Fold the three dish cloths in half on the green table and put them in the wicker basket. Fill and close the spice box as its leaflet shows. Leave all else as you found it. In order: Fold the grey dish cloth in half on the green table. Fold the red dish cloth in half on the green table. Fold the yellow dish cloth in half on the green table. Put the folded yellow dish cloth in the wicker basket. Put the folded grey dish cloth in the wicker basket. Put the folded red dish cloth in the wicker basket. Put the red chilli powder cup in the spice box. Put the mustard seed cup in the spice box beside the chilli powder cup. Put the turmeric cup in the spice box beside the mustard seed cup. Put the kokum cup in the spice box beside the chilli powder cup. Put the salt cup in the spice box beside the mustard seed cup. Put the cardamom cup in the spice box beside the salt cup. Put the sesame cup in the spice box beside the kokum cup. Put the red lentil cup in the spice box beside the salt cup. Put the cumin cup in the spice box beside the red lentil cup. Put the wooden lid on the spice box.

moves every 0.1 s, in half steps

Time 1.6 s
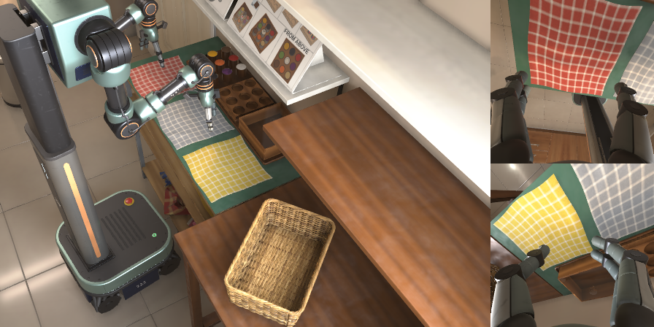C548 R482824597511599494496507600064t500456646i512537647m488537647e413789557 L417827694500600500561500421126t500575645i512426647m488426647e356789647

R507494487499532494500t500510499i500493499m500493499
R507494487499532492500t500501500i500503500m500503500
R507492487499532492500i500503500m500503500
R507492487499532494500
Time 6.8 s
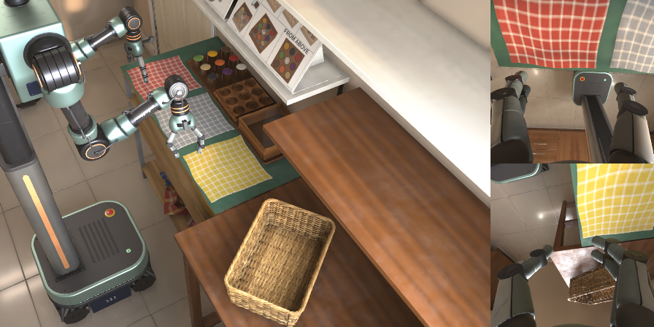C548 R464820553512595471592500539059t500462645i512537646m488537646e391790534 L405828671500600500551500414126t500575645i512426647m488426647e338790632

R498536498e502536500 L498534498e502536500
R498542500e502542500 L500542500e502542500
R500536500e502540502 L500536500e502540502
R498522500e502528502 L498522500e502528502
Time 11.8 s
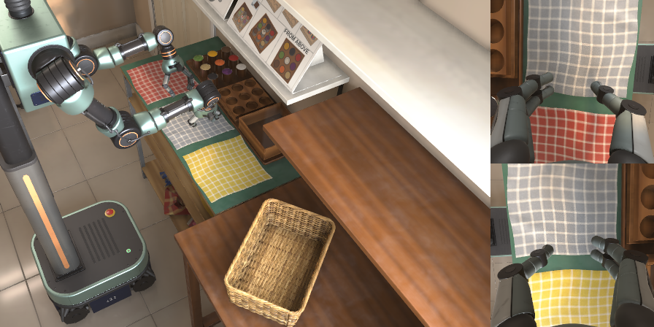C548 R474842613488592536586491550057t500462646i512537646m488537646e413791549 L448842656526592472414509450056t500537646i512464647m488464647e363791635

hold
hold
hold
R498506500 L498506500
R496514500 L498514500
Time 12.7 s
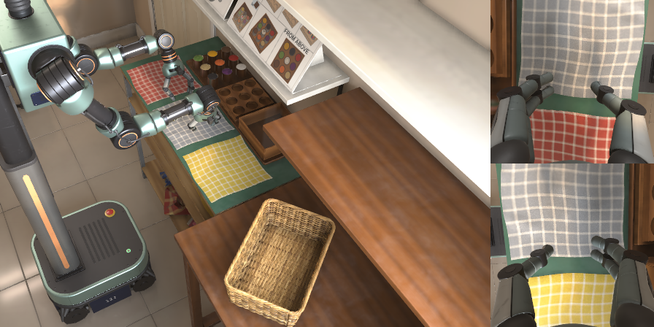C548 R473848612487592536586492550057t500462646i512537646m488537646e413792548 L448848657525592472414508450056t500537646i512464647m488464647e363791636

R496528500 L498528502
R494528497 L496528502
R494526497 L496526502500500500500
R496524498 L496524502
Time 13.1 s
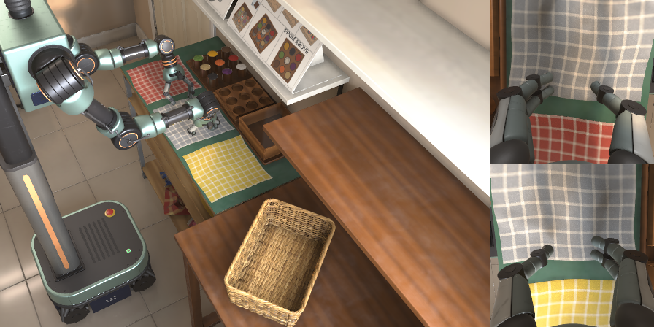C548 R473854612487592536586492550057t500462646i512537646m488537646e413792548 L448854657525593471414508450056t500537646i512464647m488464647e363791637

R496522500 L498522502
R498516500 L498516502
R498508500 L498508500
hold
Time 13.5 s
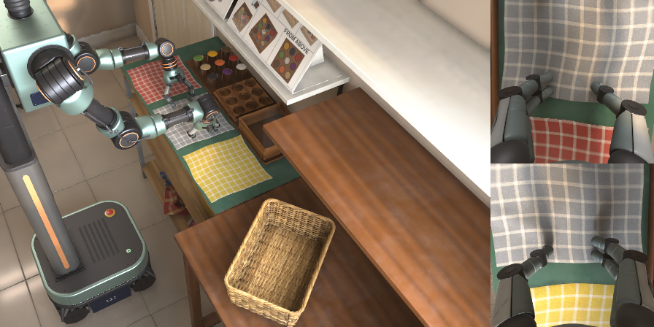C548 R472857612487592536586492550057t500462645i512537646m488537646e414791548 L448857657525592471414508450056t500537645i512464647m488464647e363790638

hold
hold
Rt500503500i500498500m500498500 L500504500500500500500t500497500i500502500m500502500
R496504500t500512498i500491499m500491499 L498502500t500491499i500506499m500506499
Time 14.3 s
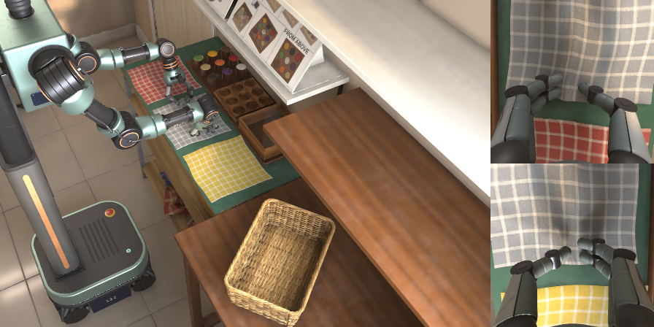C548 R473858613487592536586492550002t500494636i512512641m488514642e414791548 L448858658525592471414508450018t500515640i512481643m488479644e363791638

Rm500517506 L494498497500500498500t500515505
Rt500481508i500513505m500518506 Lt500514505i500492503m500491504
R500500500502500498500t500493503i500505502m500517505 L500500500502500498500m500492503
Rm500507502 Lt500500501i500502500m500499501
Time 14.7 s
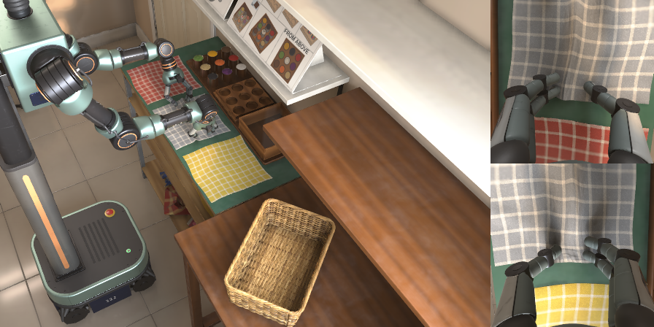C548 R472858612489592537586491550034t500475645i512526647m488525646e413792548 L447857658526592472414509450036t500527645i512473646m488473647e363791638

Rt500504499i500496499m500496499 L500502500500500498500t500493499i500506499m500506499
R498504500500500498500t500512496i500489497m500487496 L500502498500500498500t500483495i500513497m500514496
Rt500522491i500482494m500479493 Lt500472488i500520493m500523492
Rt500528487i500478492m500474491 L498500498502500498500t500472486i500522492m500525491
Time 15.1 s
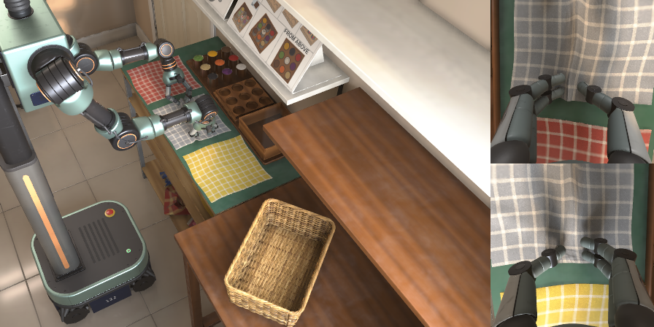C548 R472858612490592537586489550015t500486641i512517644m488518644e412792547 L448858658527592472414510450009t500511640i512485643m488484644e362791637

R496500498502500498500t500521491i500482494m500479493 L496498498502500496500t500483493i500515495m500517495
Rt500508498i500491498m500489497 Lt500515509i500489506m500490505
R496498498502500498500t500478511i500515507m500513506 L498496500500500496500t500520510i500485507m500489505
R498500498500500498500t500476512i500517508m500513506 Lt500521510i500486507m500490505
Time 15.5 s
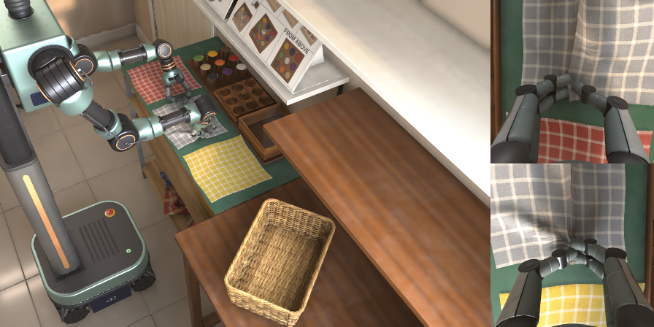C548 R472858612491592538586488550000t500499637i512505641m488508642e411793547 L448858657528592473414512450002t500508641i512490644m488488644e361792636

R498502500500500496500t500474511i500514506 L498500500502500496500t500507503i500494503m500496502
R500500500502500496500t500495503i500499501m500503503 Lt500498500i500504500m500503500
R494502497502500496500t500510496i500489496m500491497 L496502498502500496500t500492497i500508497m500507497
R494502497502500496500t500523489i500480492m500480492 L498498500505500494500t500482492i500517493m500516494
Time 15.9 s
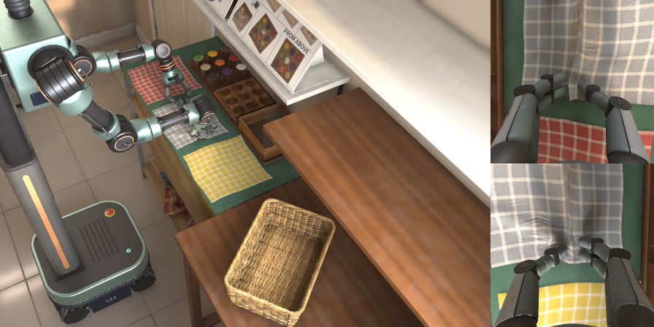C548 R472857612493592539585485550013t500485645i512515647m488515647e410793546 L448857657531592475415515450014t500516645i512484647m488484647e359793636

R498500500502500496500t500527485i500478490m500477490 Lt500473486i500522490m500522490
Rt500516492i500487495m500486494 L498496498t500481490i500516493m500516493
Rt500508497i500495499m500492498 Lt500490496i500509497m500509497
Rt500502500i500502501m500496499 Lt500496499i500503499m500504499
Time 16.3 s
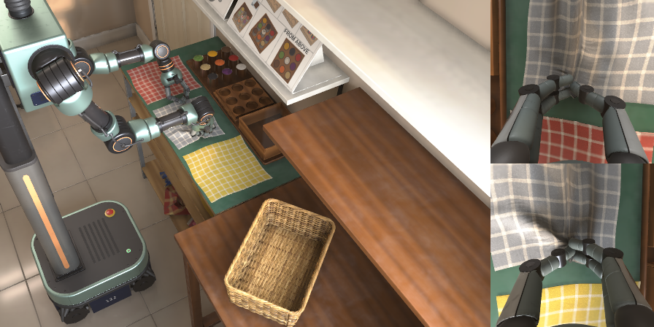C548 R472858612495591540585483550000t500495641i512503643m488509645e409794546 L448857657533591476415517450000t500505641i512493644m488492644e358793634

Rt500501501i500502502m500496500 Lt500497500i500503500
R498498498t500503500i500500501m500495499 Lt500495499i500504499m500505499
Rt500506497i500496499m500492497 Lt500493497i500506498m500507498
Rt500508496i500494498m500490496 Li500506498m500508498
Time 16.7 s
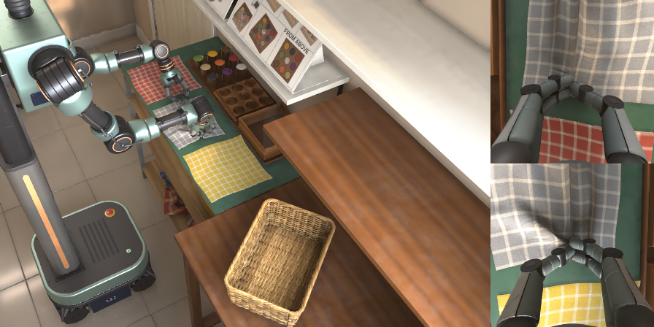C548 R472857612495591540585483550000t500495642i512504644m488509646e409794546 L447857657533591476415517450000t500505642i512495644m488492645e358793634

R500498500 Lt500492496i500506498m500509497
hold
hold
R498498498 Lt500491496
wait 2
Li500505498m500510496
Rt500509496
R498498500 L500496500
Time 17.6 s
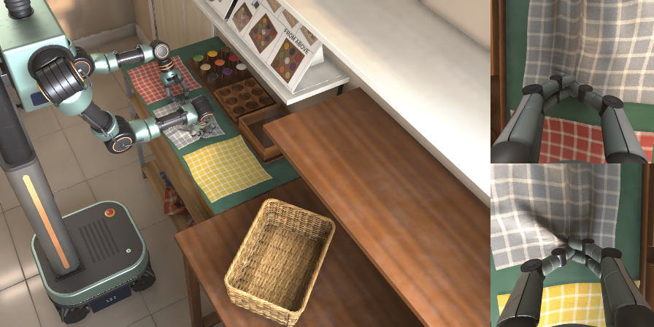C548 R472857612495591540585483550000t500495643i512503644m488509646e409794546 L448857657533591476415517450000t500505643i512497644m488492646e358793634

R498492500 L500490500
R500486500i500496498m500489496 L498484500
R500480500 L498482500
R500476500i500495498 L500480500
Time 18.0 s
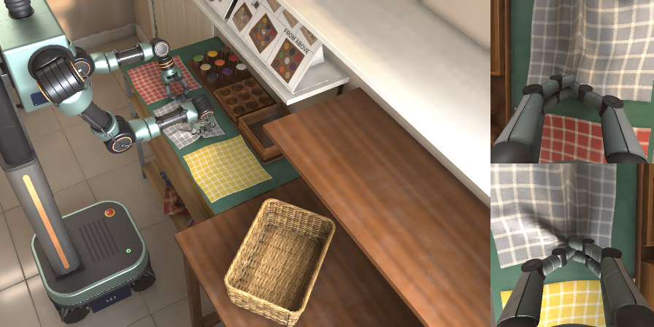C548 R472854612495591540585483550000t500495643i512503644m488509646e408794546 L448854658533591476415517450000t500505643i512497644m488492646e358793634

R500476500 L502476500
R502474500 L502472500
R502472500 L502472502
R502472502t500509496 L502472502
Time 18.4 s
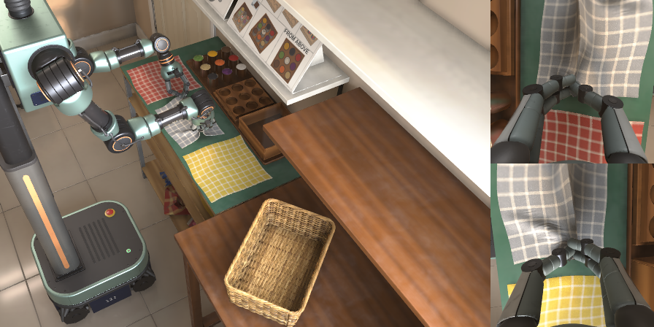C548 R473849613495591540585483550000t500496643i512501643m488508646e408794546 L448849658533591476415517450000t500505643i512497644m488492646e359793634

R504470502 L502470502
R504470502500500498500 L504470500
R504468502t500510495m500488495 L504470500500500498500
R504470502i500496498 L504470502
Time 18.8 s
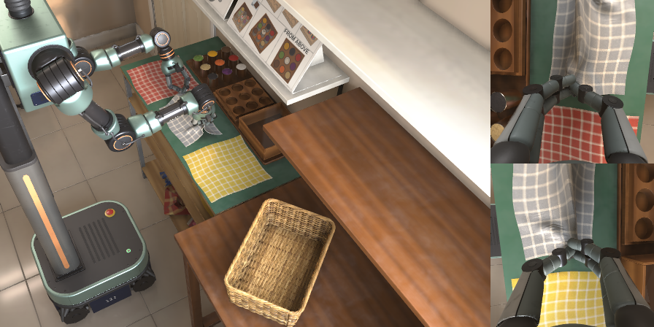C548 R474843613496591540585482550000t500496643i512501643m488509646e409793547 L449843659533591476415518450000t500505643i512497644m488492646e360793634

R506470505502500498500 L506470503500500498500
R506470505 L508468505
R506470505 L508470505
R506472503 L506472505502500498500
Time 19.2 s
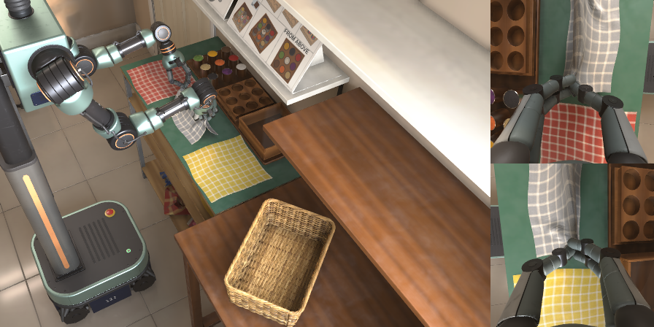C548 R476837614496591541585481550000t500496643i512501643m488509646e410793548 L451837660534591476415519450000t500505643i512497644m488492646e361792635

R508474503500500498500 L506474503
R508474505 L506476503
R506478505502500498500 L508478503
R506480505 L508478505500500498500
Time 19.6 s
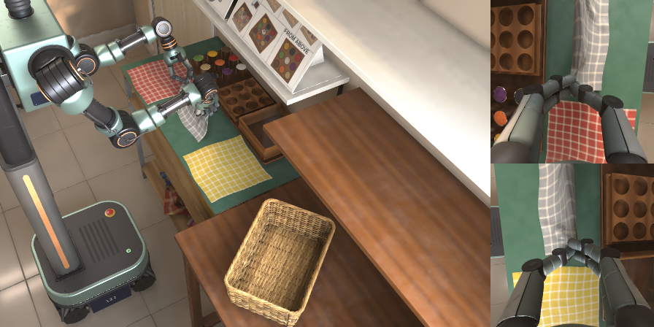C548 R478832615497591542585480549000t500496643i512501643m488509646e412792549 L453832661535591477415520451000t500505643i512497644m488492646e363791636

R506482503 L506482503
R504484502 L504484502
R502490500
hold
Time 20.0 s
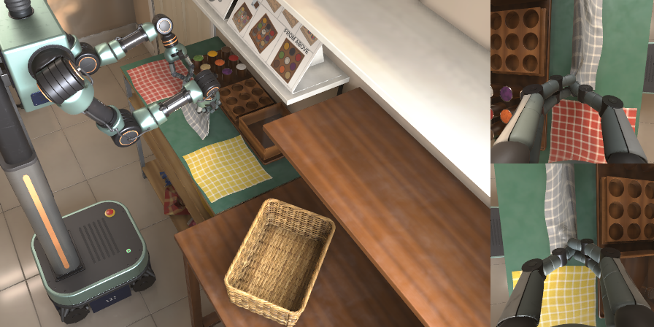C548 R479830616497591542585480549000t500496643i512501643m488509646e413791550 L454830661535591477416520451000t500505643i512497644m488492646e364790637

hold
hold
hold
hold
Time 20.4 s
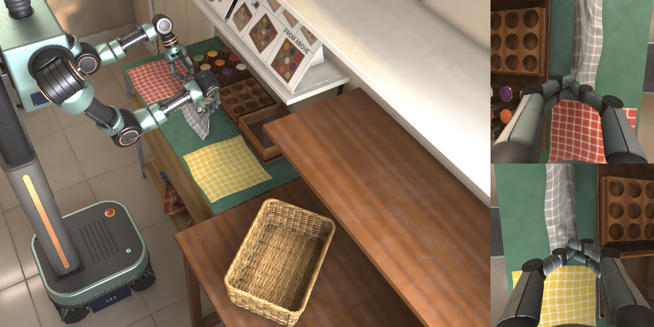C548 R479830616497591542585480549000t500496643i512501643m488509646e413791550 L454830661535591477416520451000t500505643i512497644m488492646e364790637

hold
hold
hold
hold
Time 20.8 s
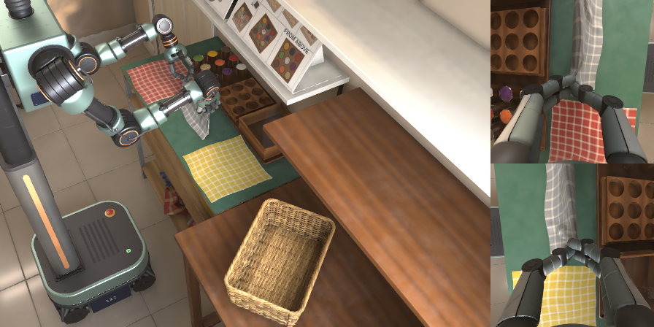C548 R479830616497591542585480549000t500496643i512501643m488509646e413791550 L454830661535591477416520451000t500505643i512497644m488492646e364790637

hold
hold
hold
hold
R506490505 L506490505
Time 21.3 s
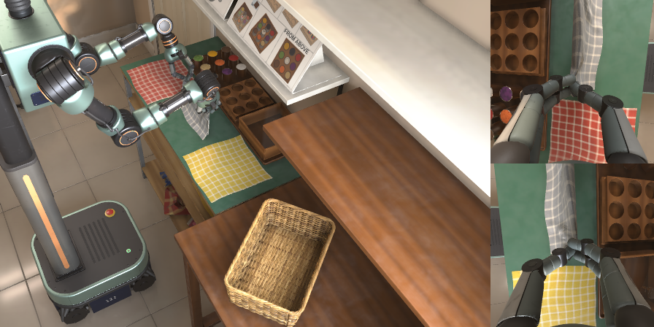C548 R479830616497591542585480549000t500496643i512501643m488509646e413791550 L454830661535591477415520451000t500505643i512497644m488492646e364790637

R515484510 L515484510
R521482512 L519482512
R521482510 L521482510
R521480510 L519482510
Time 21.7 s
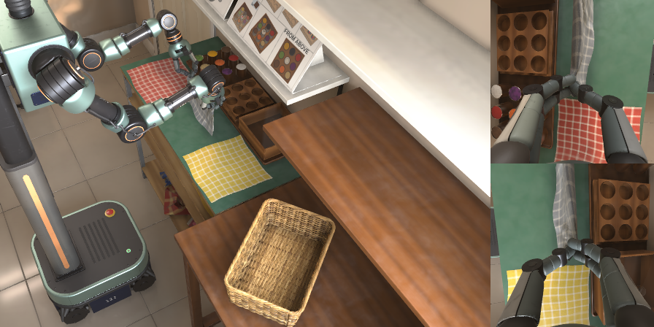C548 R483826619497591542584480550000t500496643i512501643m488509646e418788552 L459826664535591477415520451000t500505643i512497644m488492646e368787639

R517482510 L517482510
R517482510 L515482510
R517484510 L517482510
R517486510 L515486510
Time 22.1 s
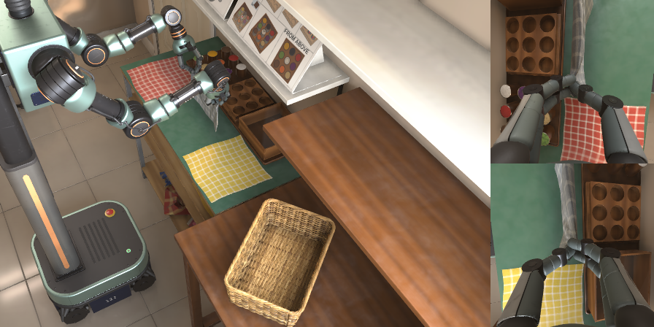C548 R488823621497591542585480549000t500496643i512501643m488509646e422785554 L463823666535591477415520451000t500505643i512497644m488492646e372784642

R515488508 L513488509
R511488505 L511488507
R510488505 L510490505
R506492505 L508492503
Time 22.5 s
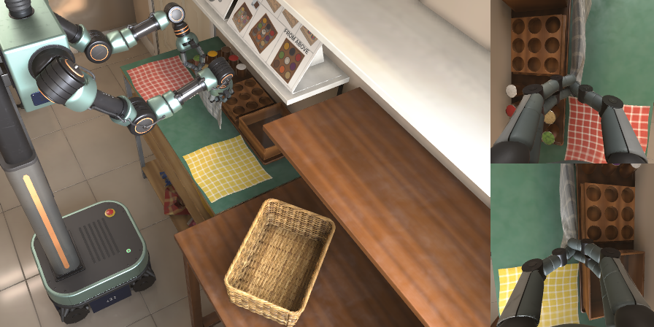C548 R491821623497591542585480549000t500496643i512501643m488509646e426783556 L466821668535591477415520451000t500505643i512497644m488492646e375782644

R504494502 L506492503
R502494502500500498500
hold
R492502497 L492502497502500498500
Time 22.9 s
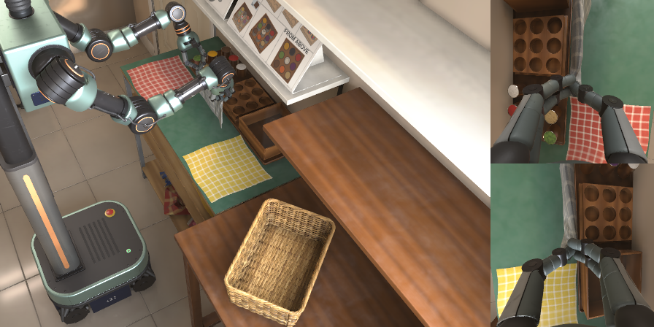C548 R491821623498591542584479549000t500496643i512501643m488509646e426782556 L466821668535591477416521451000t500505643i512497644m488492646e376781645

R487508493502500498500 L487508493502500496500
R481514488502500496500 L481514488
R475518485 L475518485500500498500
R473520485502500498500 L473520485502500496500
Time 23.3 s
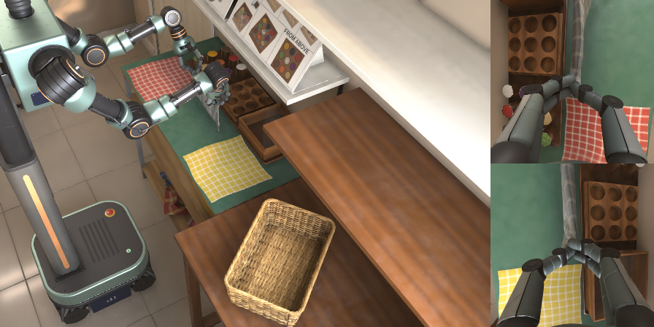C548 R487825621499590543584477549000t500496643i512501643m488509646e422785554 L462824666537590478416523451000t500505643i512497644m488492646e372785642

R475520485502500496500 L475520485
R477520485 L477520487502500496500
R479520488502500496500 L479518488502500496500
R479518488502500496500 L479518488502500496500
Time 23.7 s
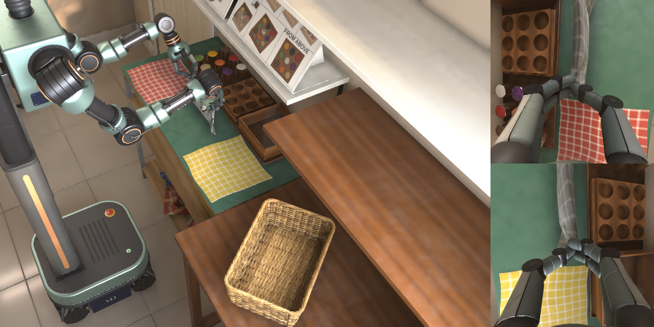C548 R483829618502589545583474549000t500496643i512501643m488509646e415790551 L458829664540590480417526451000t500505643i512497644m488492646e366789638

R479518488502500496500 L479518488502500496500
R479518488502500496500 L479520488502500496500
R479520488503500494500 L479520488502500496500
R479518488503500494500 L479518488503500494500
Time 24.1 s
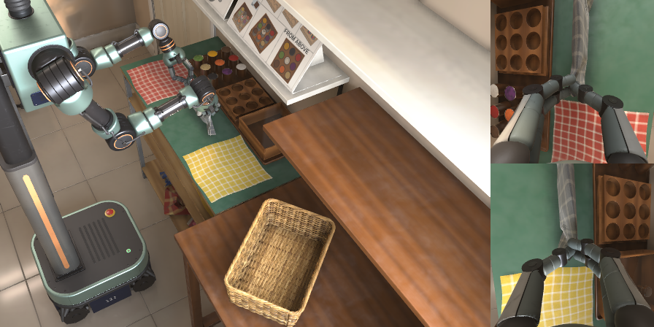C548 R479834616505589546582470548000t500496643i512501643m488509646e409793548 L454834661542589482418529452000t500505643i512497644m488492646e360792634

R479520488502500496500 L479520488
R479518490502500496500 L479518488502500496500
R479520490502500496500 L479518488503500494500
R479518488503500494500 L479518488503500494500
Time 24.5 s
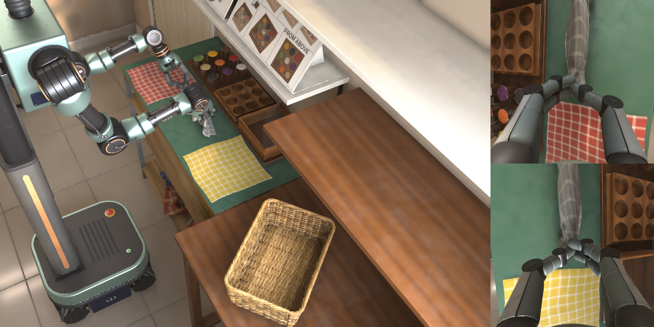C548 R475838614507588548581467548000t500496643i512501643m488509646e403796545 L450838659546587483419533452000t500505643i512497644m488492646e355795630

R479518488503500494500 L479520488502500496500
R479518488502500496500 L479518488502500496500
R479518488502500496500 L479518488502500496500
R479516488502500496500 L481516488502500496500
